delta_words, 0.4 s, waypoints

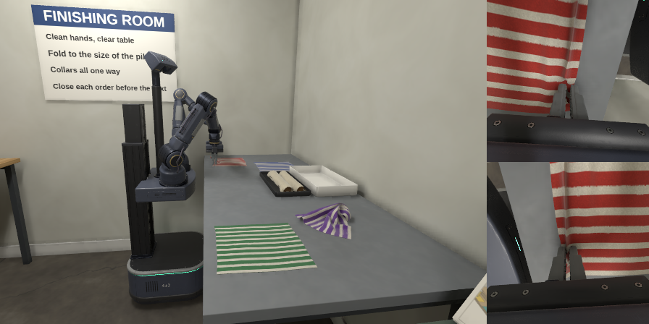R -183 387 1663, 0 100 0, 99 0 15, 5. L -204 387 1810, 0 100 0, -99 0 -15, 6. Base. Camera 401, 0 22 97, 100 -1 0

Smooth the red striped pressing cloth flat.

R right 2 ccw 1 close 5 L right 2 tipaway 0 close 5 B500501500
